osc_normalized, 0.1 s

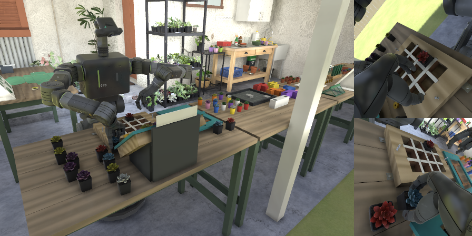R 524 -170 68, 0 0 -100, -76 65 0, 50, tips 15 14 125, 24 75 125, 6 82 125, -9 40 61, -20 39 55. L 352 108 133, 0 0 -100, 29 96 0, 57, tips 15 -10 125, 24 -83 125, 6 -83 125, -10 -41 64, -22 -39 58. Base. Camera 1442 -512 627, -72 56 -41, 61 80 3

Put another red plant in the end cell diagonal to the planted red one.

[-0.054, 0.028, 0.112, 0.000, 0.000, 0.000, 0.27, 0.000, 0.000, 0.000, 0.000, 0.000, 0.000, 0.000, 0.000, 0.000, -0.006, -0.001, -0.017, -0.003, 0.000, -0.010, 0.073, 0.096, -0.003, -0.001, 0.004, 0.115, -0.20, 0.000, 0.000, 0.000, 0.000, 0.000, 0.000, 0.000, 0.000, 0.000, 0.000, 0.000, 0.000, 0.000, 0.000, 0.000, 0.000, 0.000, 0.000]
